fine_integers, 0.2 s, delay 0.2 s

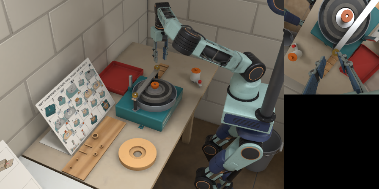R 484 -134 1023, 0 -2 -100, 72 70 -1, 42. Base. Camera 90 1328 2032, 25 -72 -64, -95 -33 1
48441,-13391,102328,12245,28905,-241,4175,0,0,0

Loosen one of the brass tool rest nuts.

49648,-12325,101087,13246,28459,-49,4177,4,1,0
